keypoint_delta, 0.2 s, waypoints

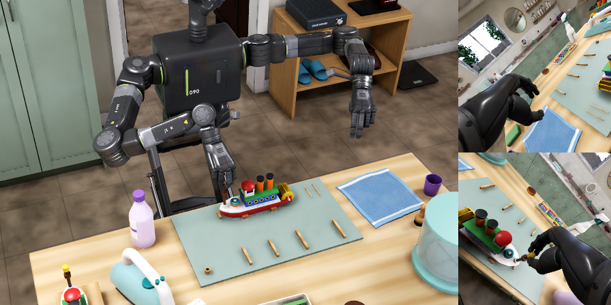R 3 1274 1402, -1 100 -2, 52 -1 -86, 8, tips 15 34 124, 24 57 125, 6 58 126, -10 43 55, -22 42 51. L 413 1186 1544, -4 94 -34, 7 34 94, 34, tips 15 -22 125, 24 -71 125, 6 -72 125, -10 -41 66, -22 -39 60. Base. Camera 1429, 1 64 77, 100 -1 0

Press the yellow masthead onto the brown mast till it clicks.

R498501500507500491499500505t501511497i499495498m500495498r500500500l500500500 L500500500501502504500499496i500499500m500500500r500500499l500500500 B500500500
